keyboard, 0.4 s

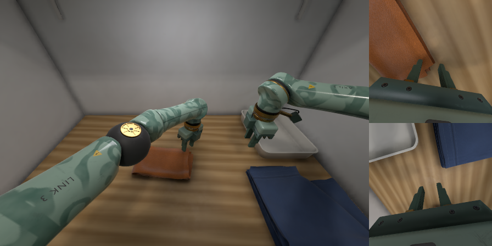R 245 372 341, -1 100 7, -1 7 -100, 32. L 15 491 411, -12 99 -5, 71 12 69, 41. Base. Head 0 40. Camera 1310, 0 65 76, 100 0 0

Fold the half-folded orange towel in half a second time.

L> f14
